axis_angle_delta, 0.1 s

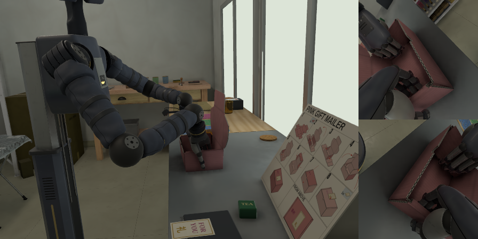R 486 -90 22, 21 -29 -93, 2 96 -29, 9, tips 15 38 123, 21 62 124, 4 63 124, -13 61 121, -28 63 109. L 475 110 30, 20 16 -97, -7 99 14, 41, tips 15 -19 124, 21 -76 126, 4 -74 125, -12 -74 122, -28 -76 109. Base. Camera 380 -1100 442, 3 97 -22, 100 -4 -6

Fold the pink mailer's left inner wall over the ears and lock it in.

right position: 0.1 -0.1 -0.1; rotation: -0.85 -0.45 -0.27 0.4; gripper: 0.6; thumb: 0.0 0.4 -0.1; index: 0.0 0.0 0.0; middle: 0.0 -0.1 0.0; ring: 0.0 -0.2 -0.1; little: 0.0 0.0 0.0
left position: 0.0 0.0 0.0; rotation: 0.97 -0.21 -0.12 0.1; gripper: 4.0; thumb: 0.0 0.0 0.0; index: 0.0 0.2 -0.1; middle: 0.0 0.0 0.0; ring: 0.0 0.0 0.0; little: 0.0 0.0 0.0
base: 0.0 0.0 0.0
